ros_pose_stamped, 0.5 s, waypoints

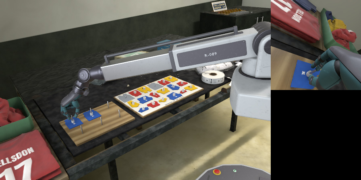R 865 263 52, 0 0 -100, 76 65 0, 18, tips 15 31 122, 24 63 123, 6 65 123, -8 32 78, -18 32 70. Base. Camera 84 985 662, 43 -79 -44, -89 -45 -8
pose: {position: {x: 0.8649, y: 0.2629, z: 0.0518}, orientation: {x: -0.418, y: -0.909, z: 0.001, w: 0.002}}
gripper: {position: 0.0181}
thumb: {thumb_x: 0.0154, thumb_y: 0.0307, thumb_z: 0.1219}
index: {index_x: 0.0237, index_y: 0.0628, index_z: 0.1228}
middle: {middle_x: 0.0059, middle_y: 0.0649, middle_z: 0.1229}
ring: {ring_x: -0.0084, ring_y: 0.0316, ring_z: 0.0780}
little: {little_x: -0.0182, little_y: 0.0323, little_z: 0.0701}
base: {forward: 0.0000, left: 0.0000, turn_left: 0.000}

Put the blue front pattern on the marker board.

pose: {position: {x: 0.8644, y: 0.2625, z: 0.0296}, orientation: {x: -0.419, y: -0.908, z: 0.002, w: 0.001}}
gripper: {position: 0.0069}
thumb: {thumb_x: 0.0149, thumb_y: 0.0372, thumb_z: 0.1219}
index: {index_x: 0.0237, index_y: 0.0635, index_z: 0.1232}
middle: {middle_x: 0.0058, middle_y: 0.0566, middle_z: 0.1230}
ring: {ring_x: -0.0084, ring_y: 0.0313, ring_z: 0.0772}
little: {little_x: -0.0179, little_y: 0.0324, little_z: 0.0703}
base: {forward: 0.0001, left: -0.0001, turn_left: 0.000}
